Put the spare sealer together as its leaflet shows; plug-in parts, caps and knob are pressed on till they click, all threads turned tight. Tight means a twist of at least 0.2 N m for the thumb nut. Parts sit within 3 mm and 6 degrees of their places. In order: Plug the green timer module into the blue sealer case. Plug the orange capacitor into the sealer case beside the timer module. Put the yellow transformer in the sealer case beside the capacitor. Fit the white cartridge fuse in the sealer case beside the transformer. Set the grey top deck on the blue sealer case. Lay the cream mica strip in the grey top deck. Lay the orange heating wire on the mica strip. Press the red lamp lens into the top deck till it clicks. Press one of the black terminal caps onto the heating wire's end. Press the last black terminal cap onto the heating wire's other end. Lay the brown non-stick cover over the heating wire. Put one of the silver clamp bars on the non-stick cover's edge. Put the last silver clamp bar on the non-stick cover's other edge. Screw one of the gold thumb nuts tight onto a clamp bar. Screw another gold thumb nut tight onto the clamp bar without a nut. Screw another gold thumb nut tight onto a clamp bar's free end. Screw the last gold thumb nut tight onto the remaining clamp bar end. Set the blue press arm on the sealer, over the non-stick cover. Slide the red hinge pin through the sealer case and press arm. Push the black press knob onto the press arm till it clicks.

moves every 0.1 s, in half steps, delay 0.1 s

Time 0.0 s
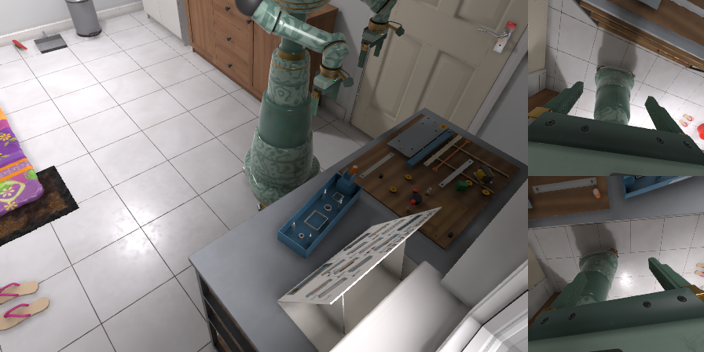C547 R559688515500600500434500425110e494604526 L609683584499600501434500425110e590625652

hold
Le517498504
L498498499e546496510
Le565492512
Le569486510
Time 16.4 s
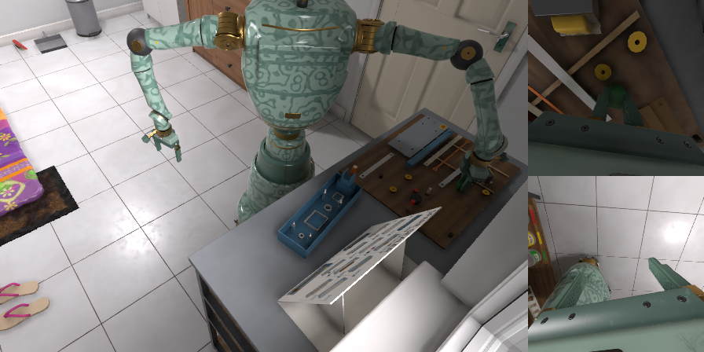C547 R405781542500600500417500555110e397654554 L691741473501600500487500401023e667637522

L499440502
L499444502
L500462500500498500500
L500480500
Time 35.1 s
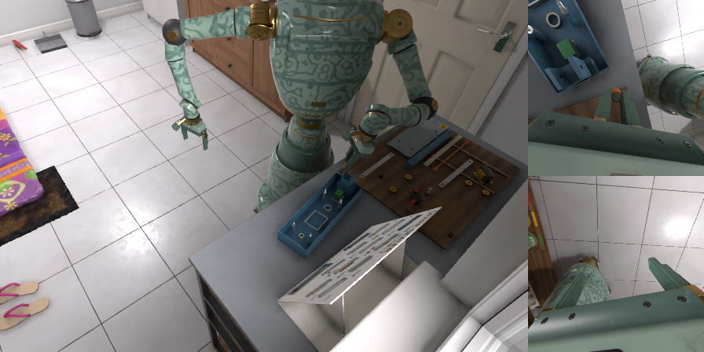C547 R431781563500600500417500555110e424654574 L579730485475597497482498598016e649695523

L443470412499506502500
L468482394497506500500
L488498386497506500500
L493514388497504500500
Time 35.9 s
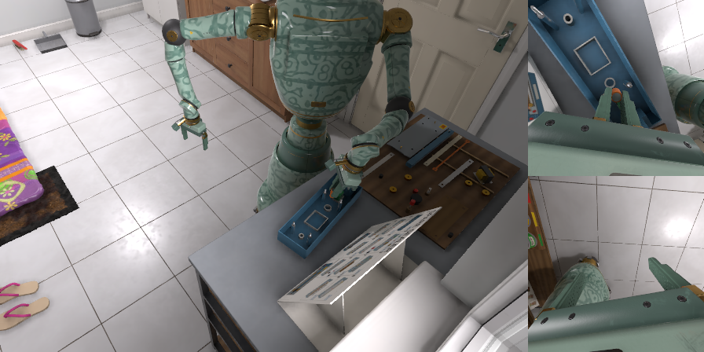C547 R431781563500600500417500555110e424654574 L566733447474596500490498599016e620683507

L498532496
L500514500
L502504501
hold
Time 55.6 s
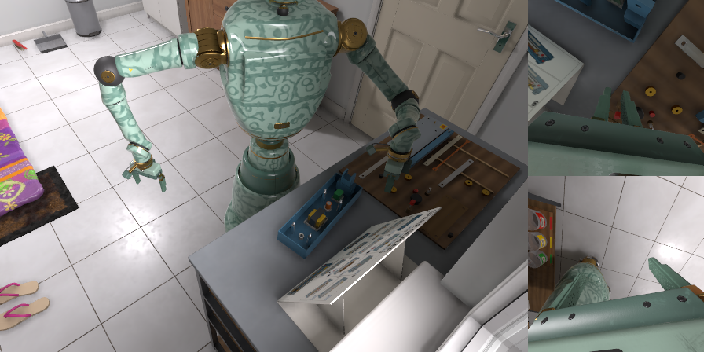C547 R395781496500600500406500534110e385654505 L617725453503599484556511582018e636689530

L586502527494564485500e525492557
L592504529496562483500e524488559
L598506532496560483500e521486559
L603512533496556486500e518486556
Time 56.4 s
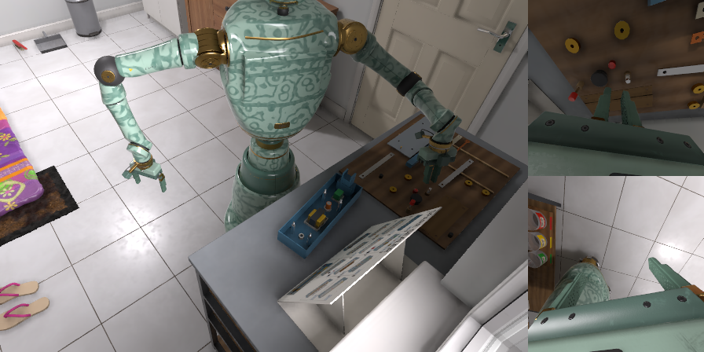C547 R395781496500600500406500534110e385654505 L655730466504597476598501522018e643685550

hold
L502502501501500498500
hold
hold
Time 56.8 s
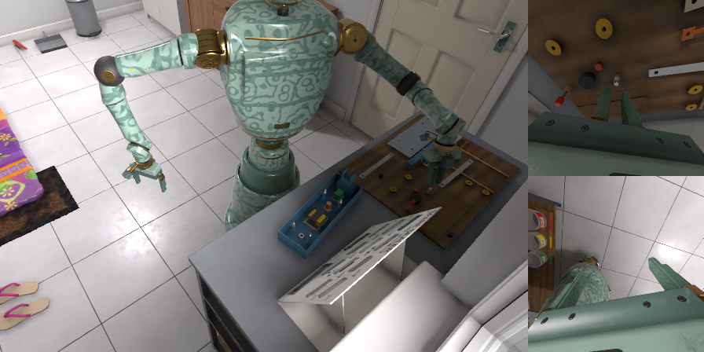C547 R395781496500600500406500534110e385654505 L658732466505597475598500521018e643685551

L497512500
L496526502
L497538503
L499542502
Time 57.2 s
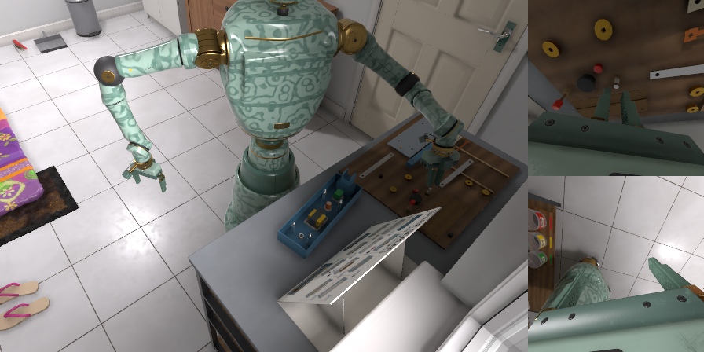C547 R395781496500600500406500534110e385654505 L658736467505597476598500521018e641687551

L500536500
L500522500
L500510500
hold
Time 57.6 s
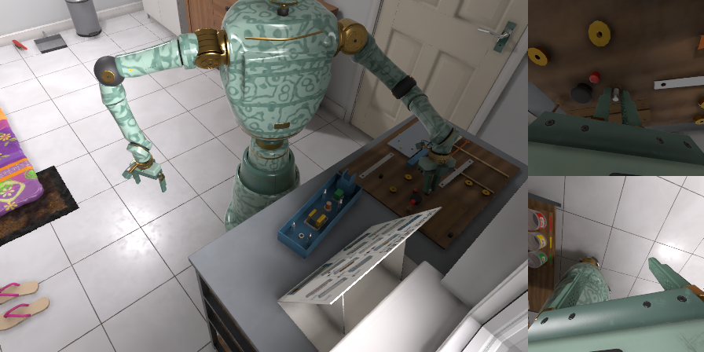C547 R395781496500600500406500534110e385654505 L658743467505597476598500521018e640690551

hold
L500498500500500500481
hold
hold
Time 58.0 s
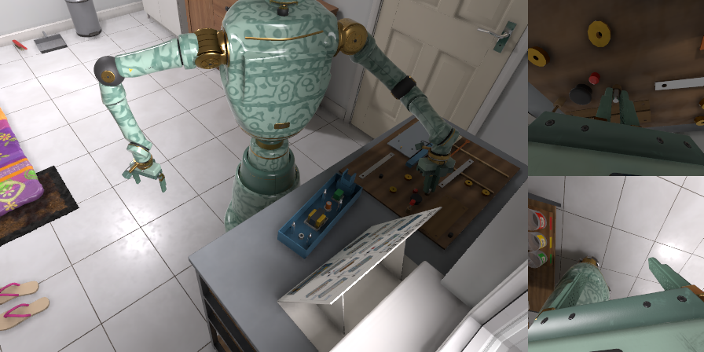C547 R395781496500600500406500534110e385654505 L658743466505597476598500521009e640690550

hold
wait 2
L500484503
L497468500
L482460493
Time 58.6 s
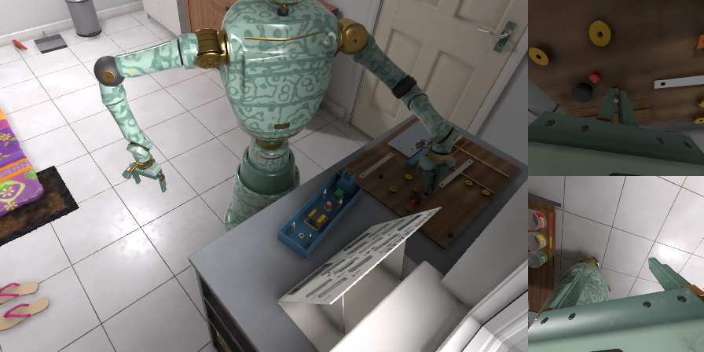C547 R395781496500600500406500534110e385654505 L657740467505597476598500521009e641688551

L460458483500502500500e501496486
L430460471500506500500e494506472
L402462461502510501500e489510457
L388466454502514501500e482512444
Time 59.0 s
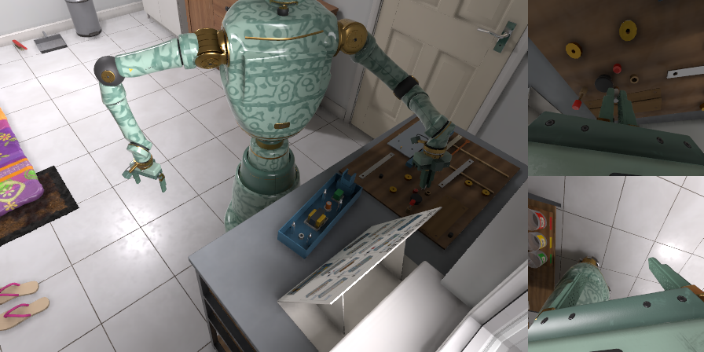C547 R395781496500600500406500534110e385654505 L643731461504597476599500517009e640689545

L386472450502518501500e475514436
L383478450502520501500e469516431
L380480451500522500500e463516425
L379482449500522500500e456514425
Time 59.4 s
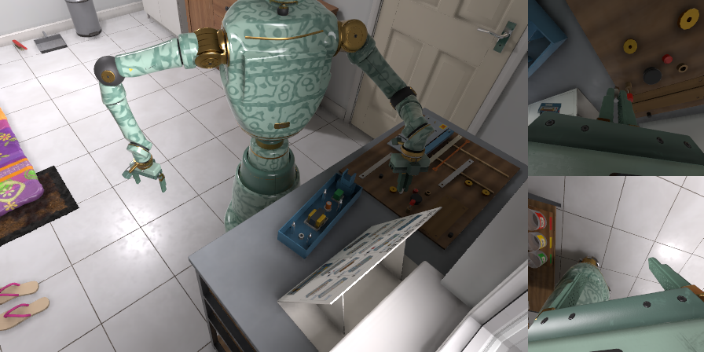C547 R395781496500600500406500534110e385654505 L618726450501597476600500503009e634692530

L380486451502524501500e451512424
L382488452500524503500e444510426
L380492451499524502500e438508428
L380494451497524500500e431504430
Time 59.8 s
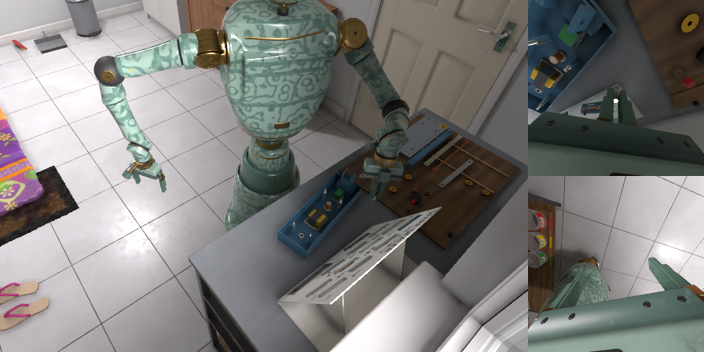C547 R395781496500600500406500534110e385654505 L592724439496597477599501485009e622694514

L379496452497524500500e423502434
L380500451499522502500e419500438
L379506449499520502500e413496442
L380514451499518502500
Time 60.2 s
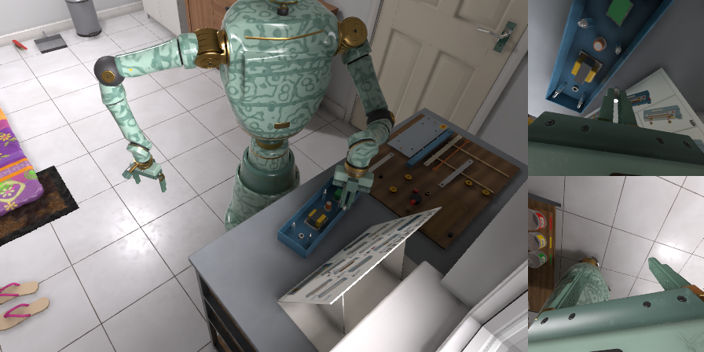C547 R395781496500600500406500534110e385654505 L566724428492597478595501469009e604693499

L385522454497516500500
L397534459496512502500
L411544463496508502500
L442548476
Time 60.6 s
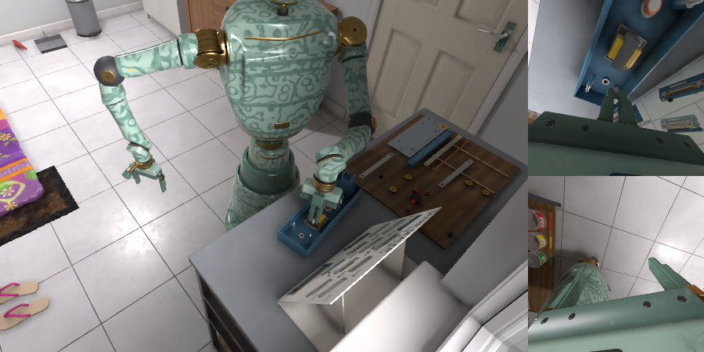C547 R395781496500600500406500534110e385654505 L543731418490597478591500460009e586690491

L472542487
L493528496
L500512500
hold
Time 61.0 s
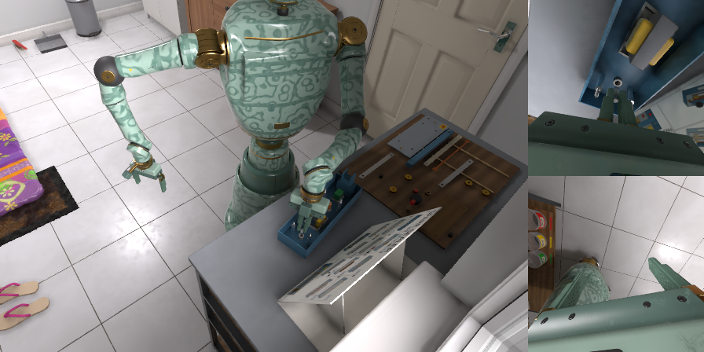C547 R395781496500600500406500534110e385654505 L539737417490597477591500459009e583690491

hold
hold
L504506501
L504512501502500501500
L503512500
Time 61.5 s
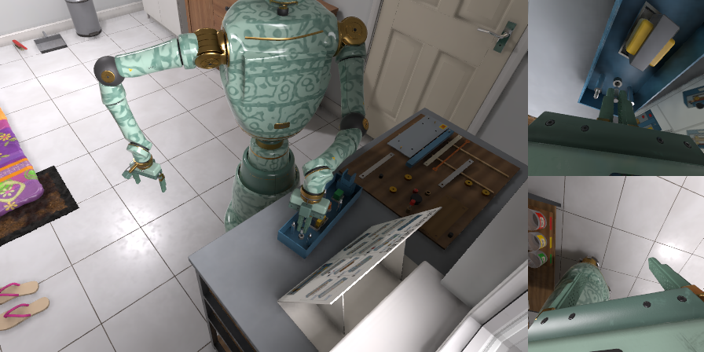C547 R395781496500600500406500534110e385654505 L540738417489597477591501460009e583690491

L500508500
L500508503
L500508503
L502514501
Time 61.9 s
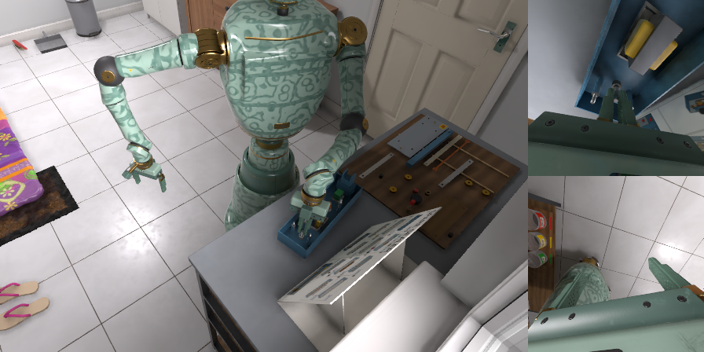C547 R395781496500600500406500534110e385654505 L540740417489597478591501459009e583691491

L500518500
L500512500
hold
hold
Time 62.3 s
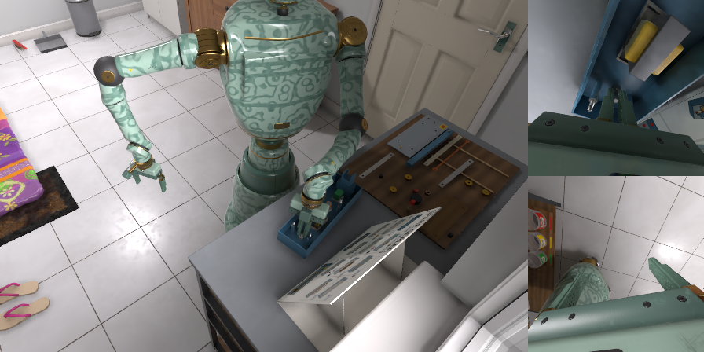C547 R395781496500600500406500534110e385654505 L540743417489597478591501459009e582691491

L502500501501500498510
hold
hold
hold
L500490500
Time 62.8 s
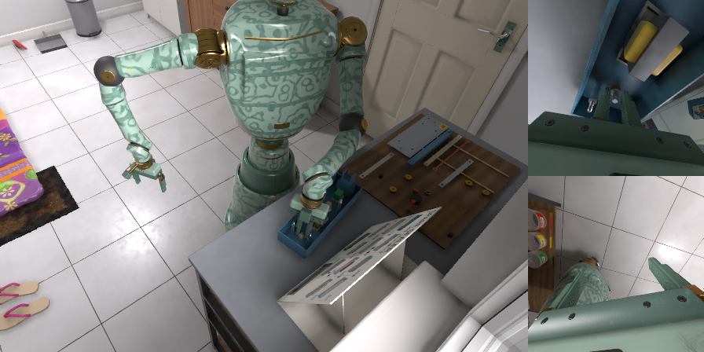C547 R395781496500600500406500534110e385654505 L540743417490597478591501459019e582691491

L500474500
L509464508
L526464522
L552466540500494503500
